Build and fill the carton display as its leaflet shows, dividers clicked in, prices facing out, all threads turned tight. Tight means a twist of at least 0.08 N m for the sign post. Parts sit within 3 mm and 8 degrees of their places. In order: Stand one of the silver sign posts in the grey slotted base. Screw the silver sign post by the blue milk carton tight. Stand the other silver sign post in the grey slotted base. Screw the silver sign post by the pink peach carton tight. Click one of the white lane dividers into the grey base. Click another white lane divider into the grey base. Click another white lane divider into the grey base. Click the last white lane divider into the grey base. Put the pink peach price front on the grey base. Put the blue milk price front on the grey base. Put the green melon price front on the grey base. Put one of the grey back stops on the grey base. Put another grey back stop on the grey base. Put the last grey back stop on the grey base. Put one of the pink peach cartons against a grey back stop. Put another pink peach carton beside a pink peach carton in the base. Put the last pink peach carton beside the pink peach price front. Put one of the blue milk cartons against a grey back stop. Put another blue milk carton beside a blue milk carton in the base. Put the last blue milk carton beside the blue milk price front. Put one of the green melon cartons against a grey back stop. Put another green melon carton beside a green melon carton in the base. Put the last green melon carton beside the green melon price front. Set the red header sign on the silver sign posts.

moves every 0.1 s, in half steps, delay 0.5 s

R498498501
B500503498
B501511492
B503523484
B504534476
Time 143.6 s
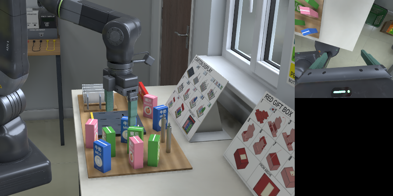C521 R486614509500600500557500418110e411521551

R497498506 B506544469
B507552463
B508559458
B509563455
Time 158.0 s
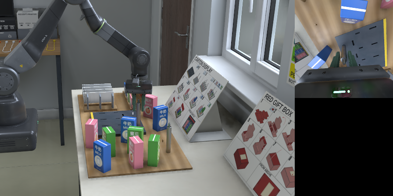C521 R495669656500600500400500493025e431544651

R497500499500380500500
R499498498500380500500
R499498498500380500500
R500498500500378500500
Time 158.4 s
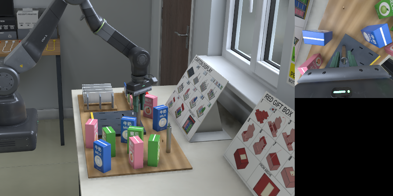C521 R495669656500600500452500412025e431544651

R498500501500378500500
R497500499500380500500
R497498499500380500500
R497498499500380500500
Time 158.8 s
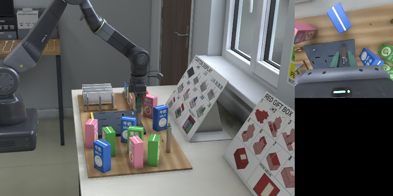C521 R496669656500600500538500408025e431544651

R497498499500380500500
R499500498500380500500
R500498500500380500500
R498498501500380500500
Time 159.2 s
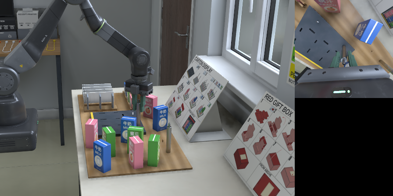C521 R495669656500600500596500473025e431544651

R497498499500380500500
R497500499500380500500
R499500498502382499500
R499498498502420499500
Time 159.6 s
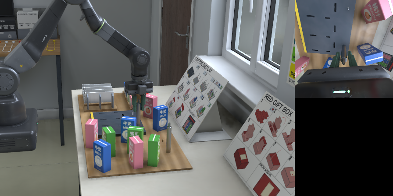C521 R496669656499600500581500558025e431544651

R499498498500468500500
hold
R498498501500500500500
R497498499500500500484
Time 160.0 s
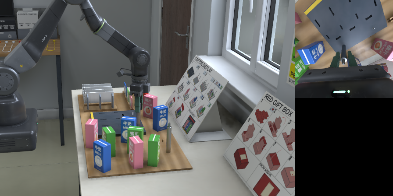C521 R495669656500600500506500600025e431544651

hold
hold
hold
hold
hold
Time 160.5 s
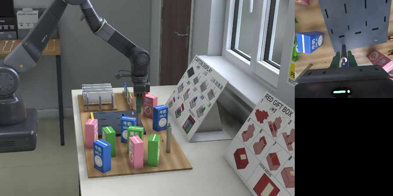C521 R496669656500600500492500600025e431544651

R498498501500504500500
R498498501500540500500
R497498499500586500500
R497500499500614500500
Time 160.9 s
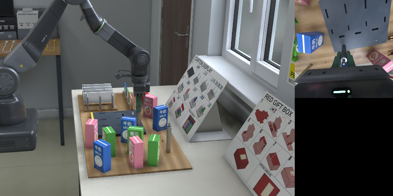C521 R495669656499600500492500600017e431544651

R497500499500620500500
R498500501500620500500
R498500501499620498500
R500500500499620498500
